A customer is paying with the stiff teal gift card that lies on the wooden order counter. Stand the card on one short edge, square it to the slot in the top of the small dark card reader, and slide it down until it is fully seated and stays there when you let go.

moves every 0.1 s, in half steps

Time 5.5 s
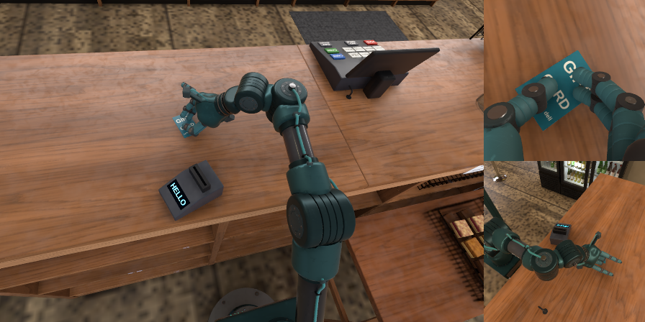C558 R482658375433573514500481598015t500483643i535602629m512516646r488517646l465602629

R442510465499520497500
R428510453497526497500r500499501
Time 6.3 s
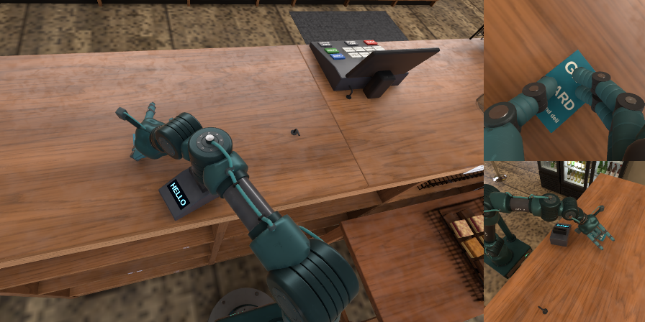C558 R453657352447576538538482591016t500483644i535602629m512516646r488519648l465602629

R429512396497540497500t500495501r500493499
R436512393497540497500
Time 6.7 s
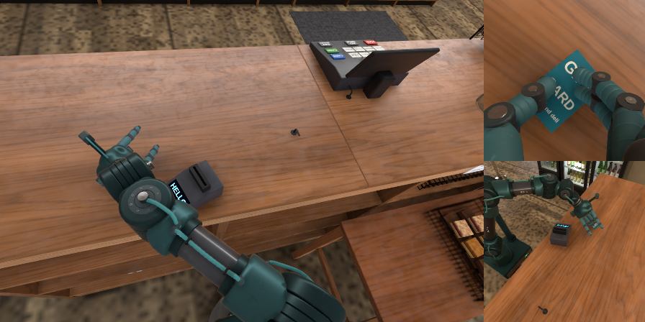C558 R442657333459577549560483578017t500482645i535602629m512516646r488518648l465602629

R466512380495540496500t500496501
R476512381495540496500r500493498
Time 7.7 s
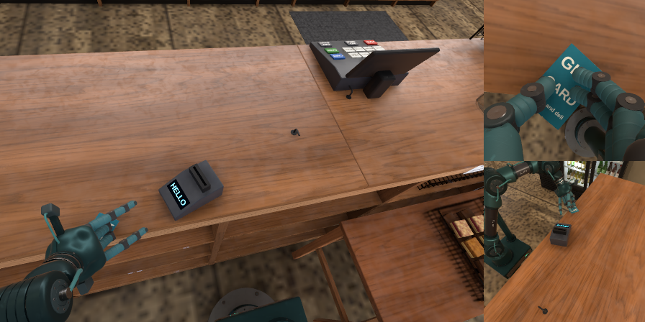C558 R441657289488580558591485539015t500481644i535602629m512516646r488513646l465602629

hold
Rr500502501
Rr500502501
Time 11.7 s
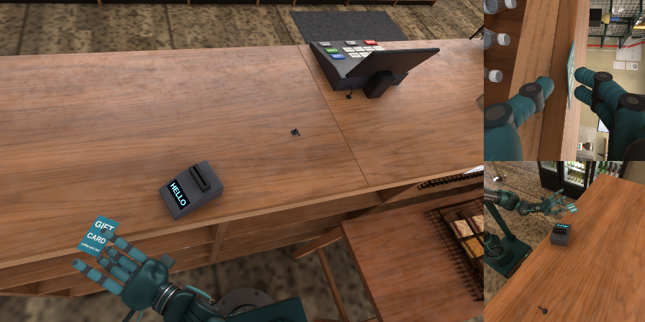C558 R452663276414519548484402509020t500480645i535602629m512518646r488518646l465602629

R484500509
R469500516
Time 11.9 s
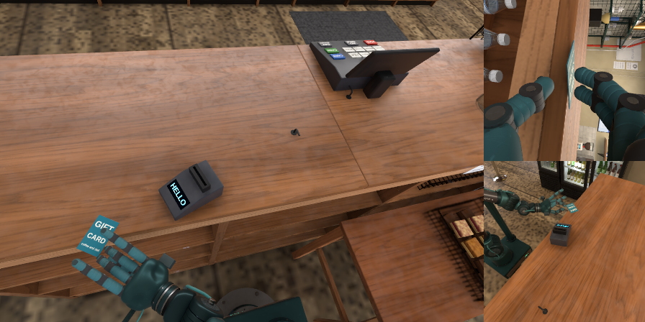C558 R452663276414519548484402509020t500480645i535602629m512518646r488518646l465602629

R461502520501500498500
R468500518
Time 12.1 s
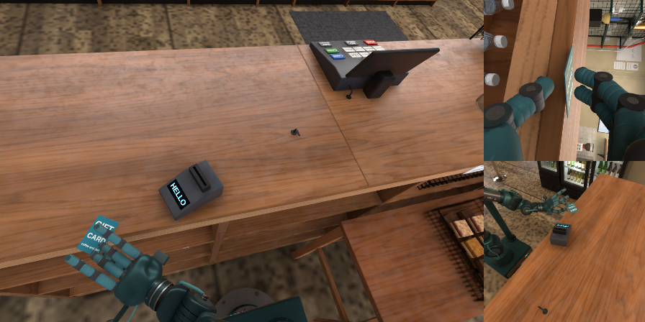C558 R447663279414519548483402509020t500480645i535602629m512518646r488518646l465602629

R476500513
R487500508
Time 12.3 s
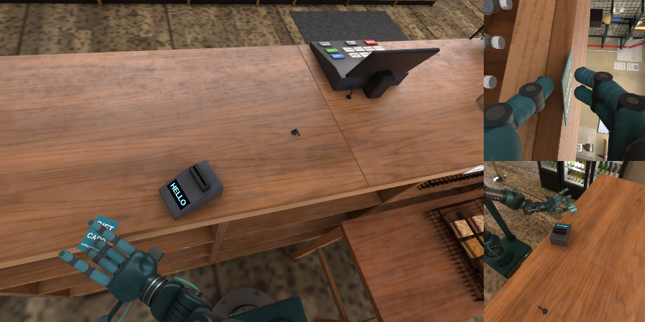C558 R445663280414519548483402509020t500480645i535602629m512518646r488518646l465602629

R494500504
hold
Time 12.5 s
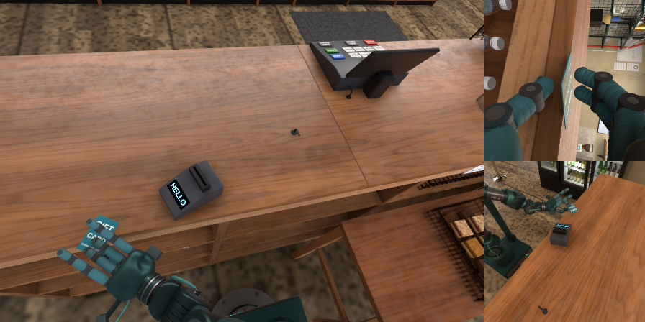C558 R444663281414519548483402509020t500480645i535602629m512518646r488518646l465602629

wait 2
Rt500504500m500497500r500497500
Rt500505500m500496500r500495500
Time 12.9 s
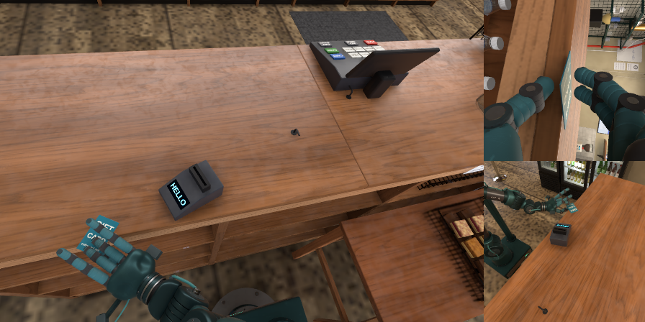C558 R444663281414519548483402509020t500480645i535602629m512518646r488518646l465602629

Rt500505500m500496500
Rt500505500m500496500r500495500
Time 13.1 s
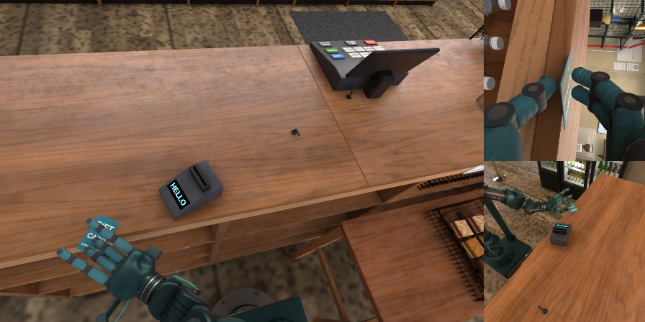C558 R444663281414519548483402509015t500482645i535602629m512515646r488515647l465602629

Rt500505500m500496500r500495500
Rt500505500m500496500r500495500
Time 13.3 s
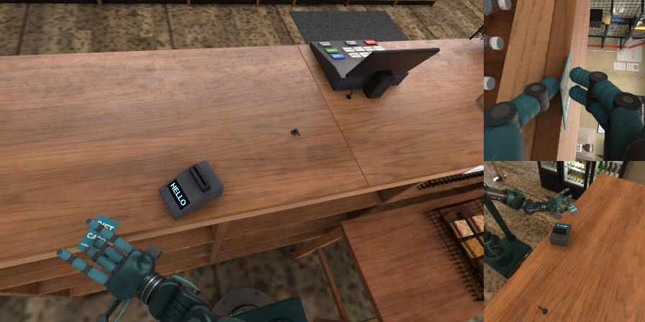C558 R444663281414519548483402509009t500485645i535602629m512513646r488512647l465602629

Rt500505500m500496500r500495500
Rt500505500m500496500r500495500
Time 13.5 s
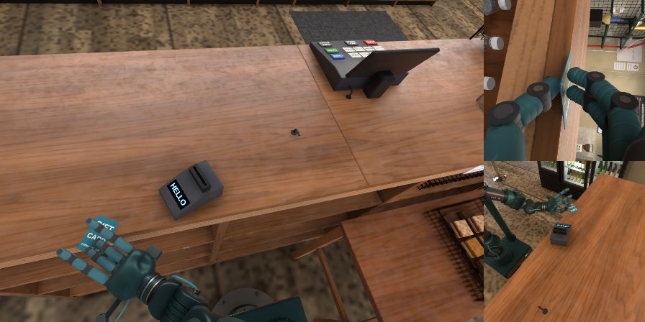C558 R444663281414519548483402509004t500488645i535602629m512510646r488509647l465602629

Rt500505500m500496500r500495500
Rt500505500m500495500r500499500
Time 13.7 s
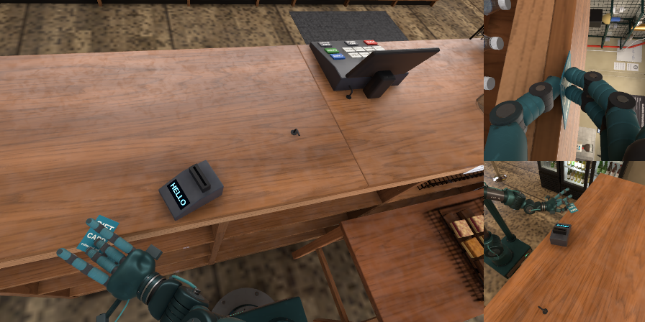C558 R444663281414519548483402509000t500490645i535602629m512508647r488508647l465602629

Rt500503498m500498499r500497498
Rt500508496i500498502m500494497r500492496l500498502
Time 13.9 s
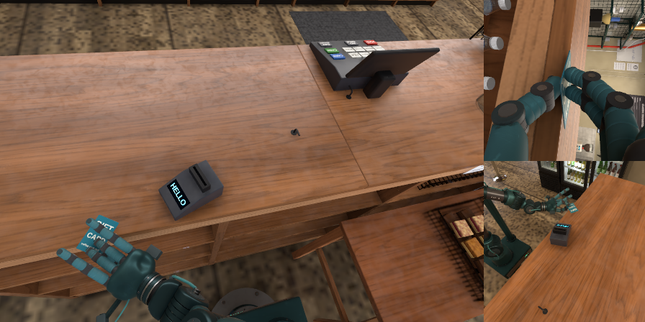C558 R444663281414519548483402509000t500490645i535602629m512508647r488508647l465602629

Rt500514493i500495504m500490495r500487494l500495504
Rt500515492i500494505m500489495r500487494l500494505
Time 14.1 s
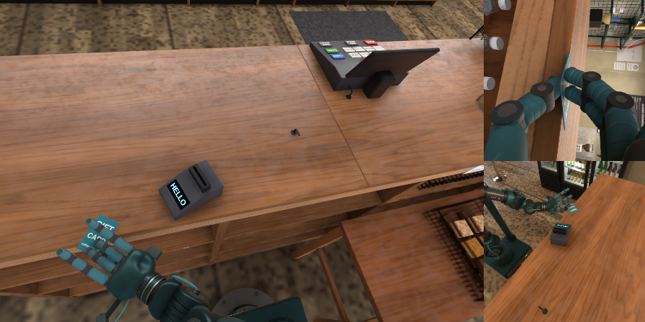C558 R444663281414519548483402509000t500491644i535601631m512507646r488507647l465601631

R500496500i500494505m500489495r500487494l500494505
R500486500i500494505l500494505
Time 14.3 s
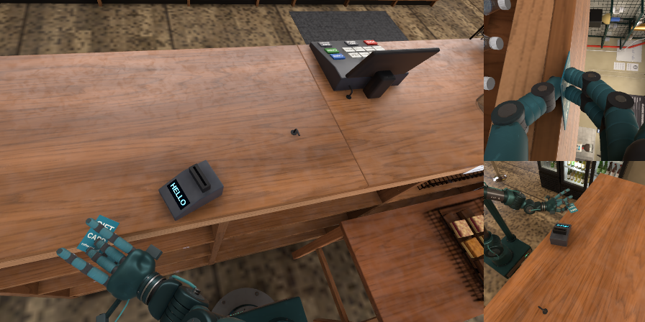C558 R444662281414519548483402509000t500492644i535597634m512507646r488507646l465597634

R501474498i500493505l500493505
R501462498i500493504r500486494l500493504
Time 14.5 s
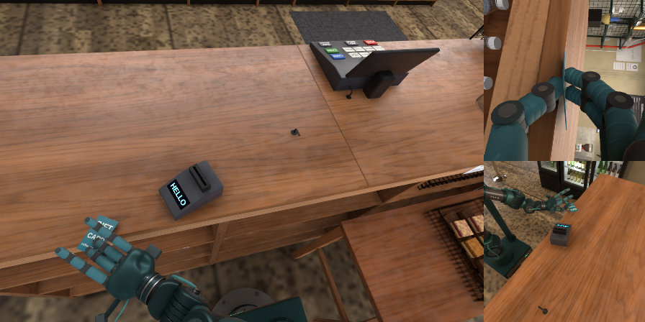C558 R444660281414519548483402509000t500492644i535593637m512507646r488507646l465593637

R500466500i500493504l500493504
R500478500i500493504r500487494l500493504
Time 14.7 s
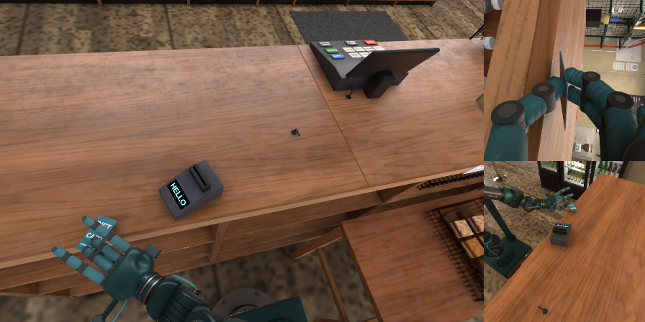C558 R444657280414519548483402509000t500492643i535588639m512507646r488506647l465588639

Ri500493504m500489495l500493504
hold
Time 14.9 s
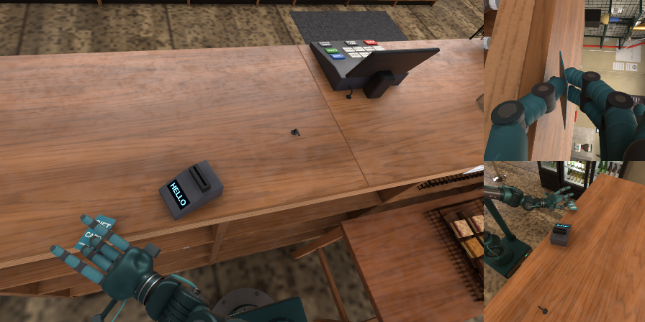C558 R444656280414519548483402509000t500492643i535585641m512507646r488506647l465585642

Ri500494503l500494503
R503498503497502501500
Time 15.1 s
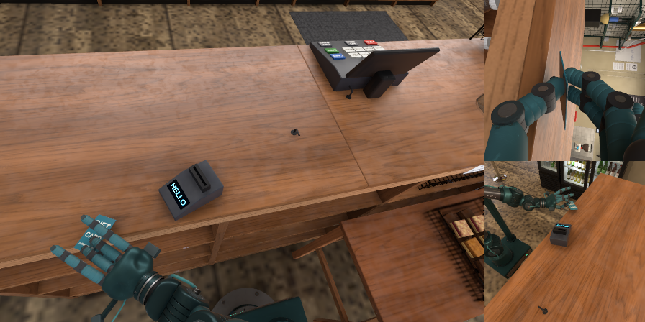C558 R444656280414519548483402509000t500492643i535582643m512507646r488506647l465582643

R518488510489508507500
R533474520478514515500
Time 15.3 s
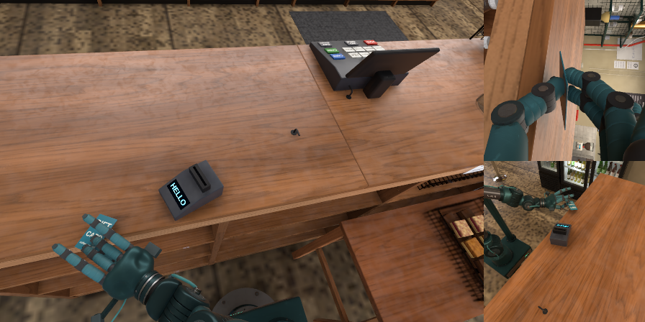C558 R444655281414519548484402510000t500492643i535580644m512507646r488506647l465580644

R548462527469520523500
R554456534465522526500
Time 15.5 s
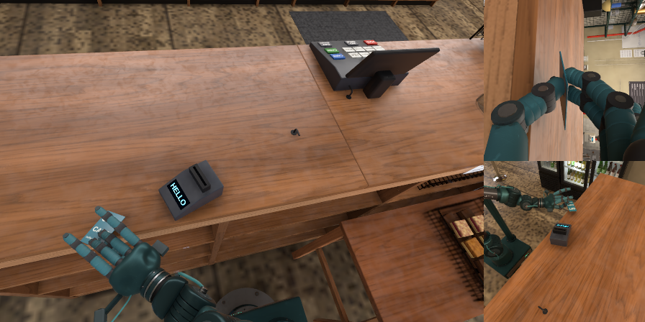C558 R449652284417518552493403522000t500492643i535579644m512507646r488506647l465579644

R559452536464524530500
R563448539461524531500
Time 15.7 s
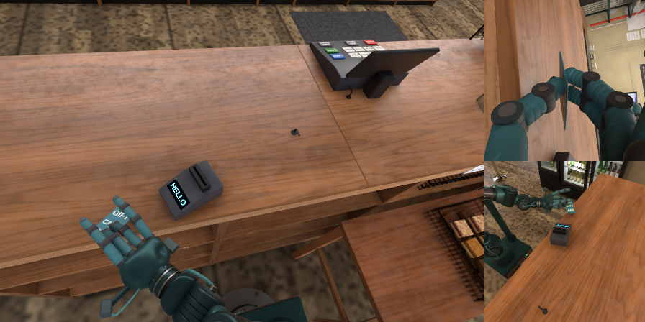C558 R455647287419517556504406534000t500492643i535579644m512507646r488506647l465579644

R564446540462526535500
R563448539462526535500
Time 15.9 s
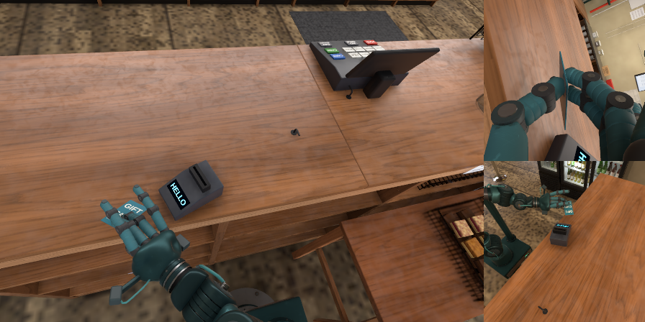C558 R461642291422516560517413545000t500492643i535579644m512507646r488506647l465579644

R561450537464526536500
R563448537466526537500
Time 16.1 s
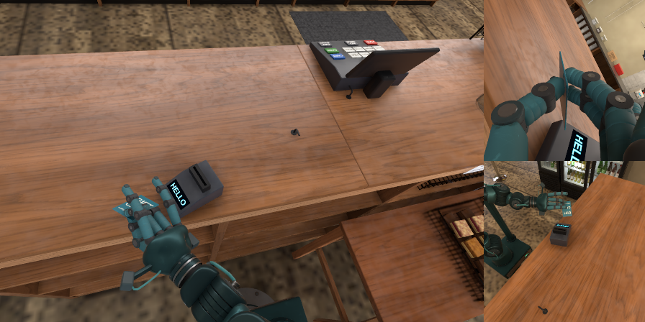C558 R467637295426515565532422554000t500492643i535579644m512507646r488506647l465579644

R563450537468526537500
R565452538468526537500
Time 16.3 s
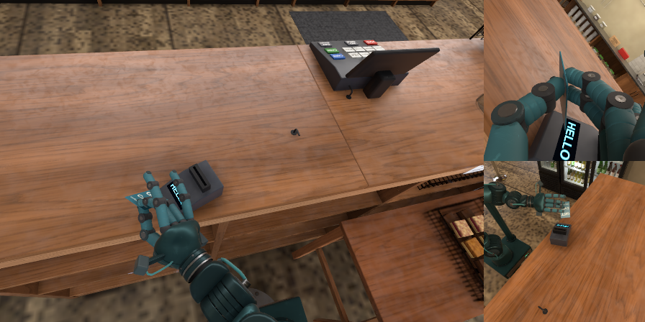C558 R473632299429513570545433559000t500492643i535579644m512507646r488506647l465579644

R567454539469526540500
R567456539471528541500
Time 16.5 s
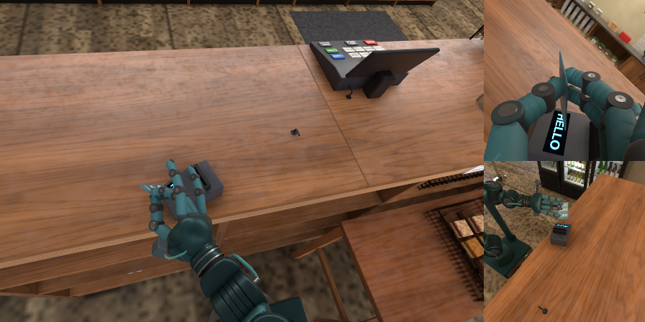C558 R478628302433513573555443561000t500492643i535579644m512507646r488506647l465579644

R567460539472528543500
R569462539474528544500
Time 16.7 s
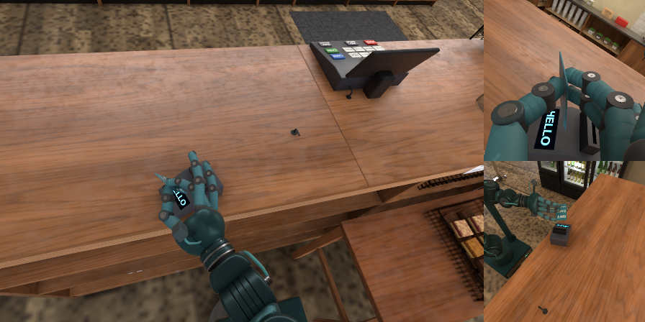C558 R486623306439511579570461560000t500492643i535579644m512507646r488506647l465579644

R567470539477526541500
R561478537480524538500
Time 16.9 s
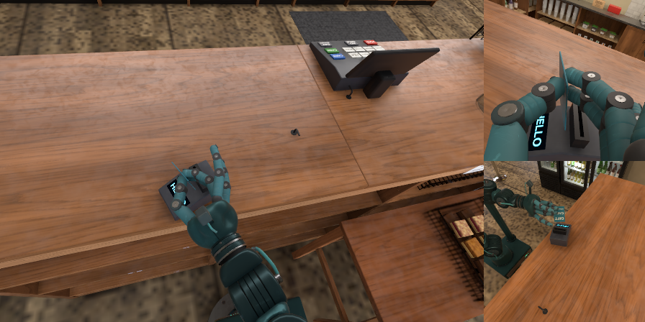C558 R491621309444509582578474557000t500492643i535579644m512507646r488506647l465579644

R549490536484520533500
R535500534488516528500
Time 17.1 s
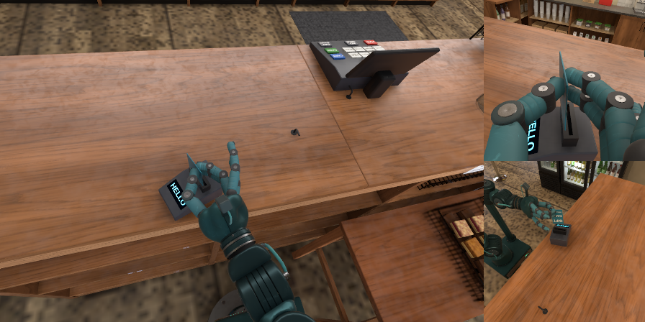C558 R497619313449508586585487552000t500492643i535579644m512507646r488506647l465579644

R518506521492510516500
hold
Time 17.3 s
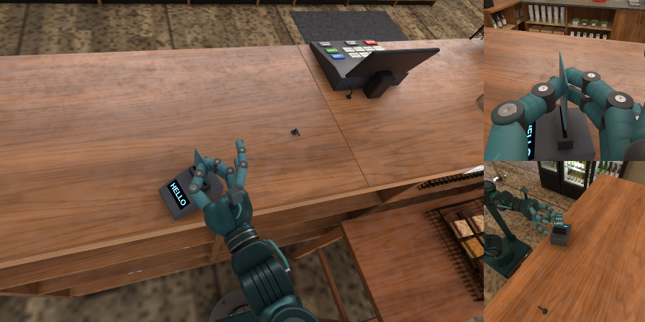C558 R501619317453508588588497548000t500492643i535579644m512507646r488506647l465579644

Rt500512494i500499501m500488494l500499501
hold
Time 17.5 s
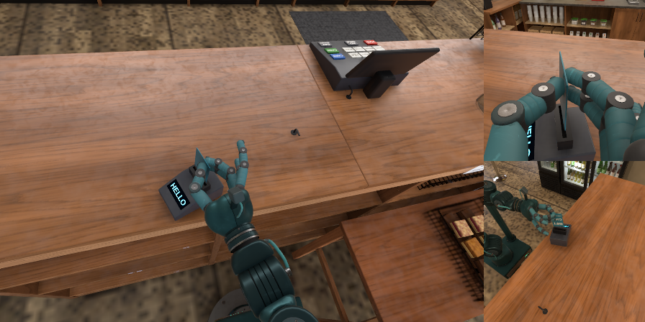C558 R501619317453508588588498547000t500492643i535579644m512507646r488506647l465579645

hold
R494512504503502499500
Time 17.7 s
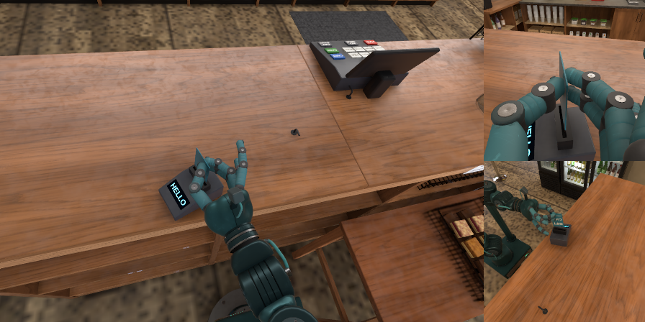C558 R501619317453508588588498547000t500492643i535578645m512507646r488506647l465578645

R491524507504504499500
R491530507
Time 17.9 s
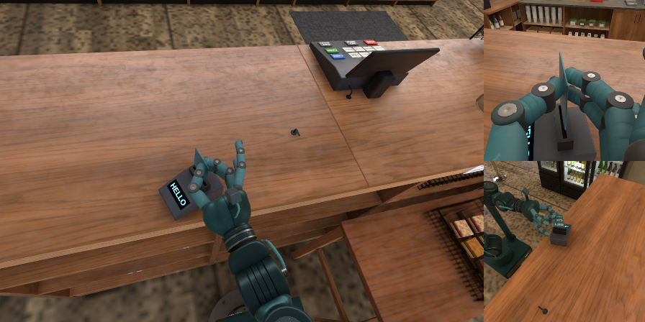C558 R500622317454507589589497546000t500492643i535578645m512507646r488506647l465578645

R497524503
R500518500
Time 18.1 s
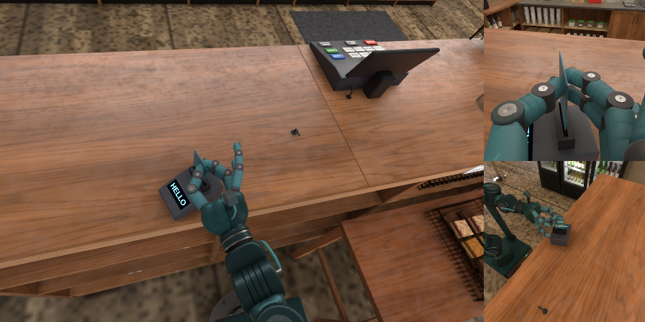C558 R500624318455506589589497546000t500492643i535578645m512507646r488506647l465578645

R501512498
R501508498499500497500
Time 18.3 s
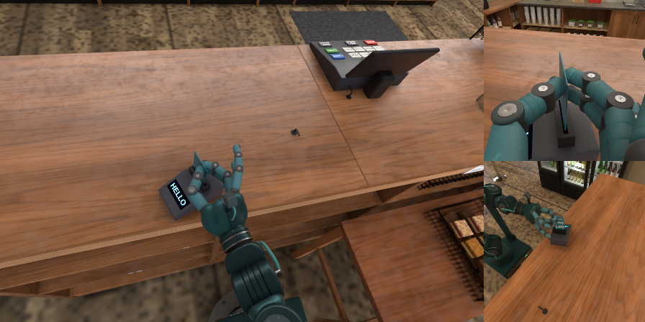C558 R500625318455506589589497546000t500492643i535578645m512507646r488506647l465578645

R503508499495500496500
R499510502491500495500
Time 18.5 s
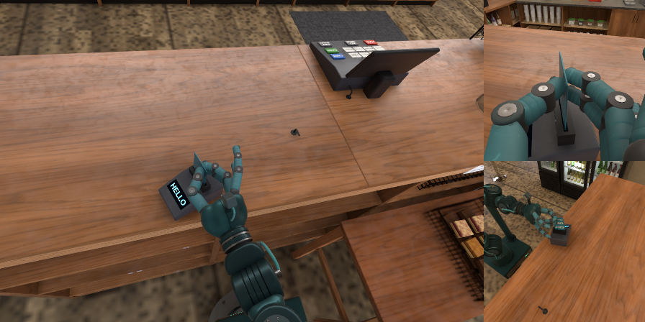C558 R500626317455508589589496546000t500492643i535578645m512507646r488506647l465578645

R497512503490500492500
R492518506491500490500
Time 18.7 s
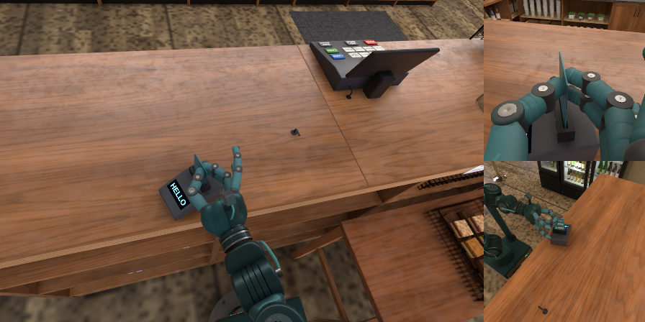C558 R500627318455510589589496546000t500492643i535578645m512507646r488506647l465578645

R492520504493500489500
R493520502497500490500
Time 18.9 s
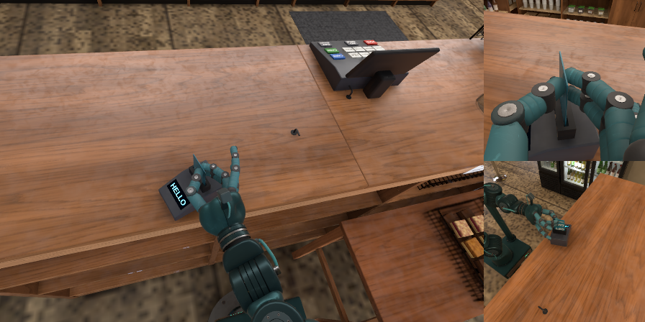C558 R499629318455515588589494546000t500492643i535578645m512507646r488506647l465578645

R496516499500500494500
R496510499503500497500
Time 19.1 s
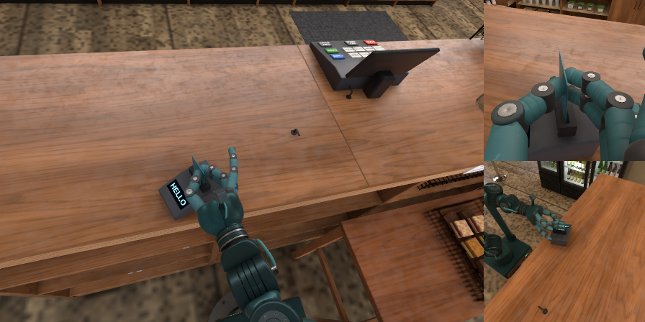C558 R498631318456516588588492546000t500492643i535578645m512507646r488506647l465578645

hold
R500504500
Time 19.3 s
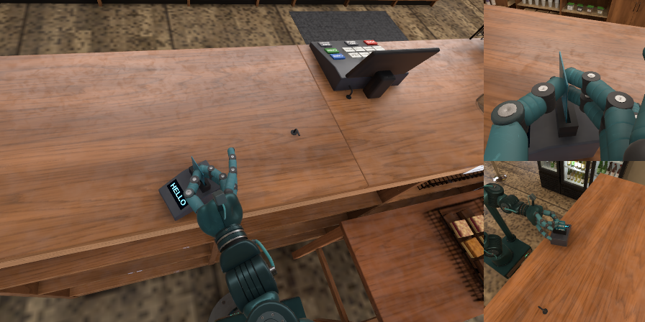C558 R498631318456516588588491546000t500492643i535578645m512507646r488506647l465578645

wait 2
Rt500506497m500494497r500493497
Rt500501500m500499500r500499500
Rt500499500m500501500r500501500
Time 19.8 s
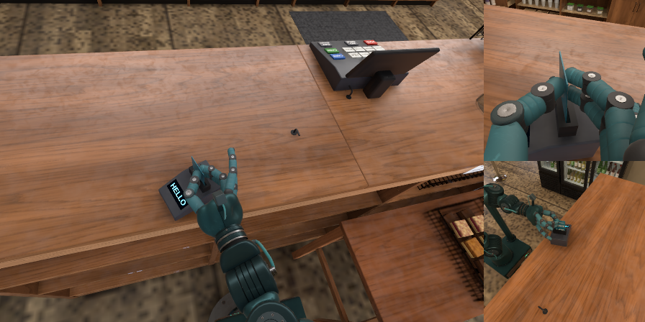C558 R498631318456515588588491546000t500491644i535578645m512508646r488507647l465578645

hold
Rt500499499m500501499r500501499
